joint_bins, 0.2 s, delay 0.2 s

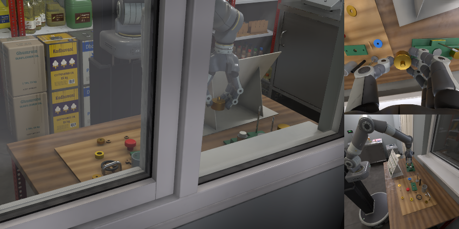R joints 16 38 25 89 -37 67 -78, 663 10 1009, 0 0 -100, 28 96 0, 42, tips 0 -31 176, 30 26 177, 0 34 179, -30 26 177. Torso joints 802. Base. Camera 1800 -945 1641, -75 51 -43, 54 84 6

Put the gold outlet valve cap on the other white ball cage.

125 139 135 120 118 130 89 46 128 128 128 128 128 128 128 128 128 128 128 128 128 128 128 128
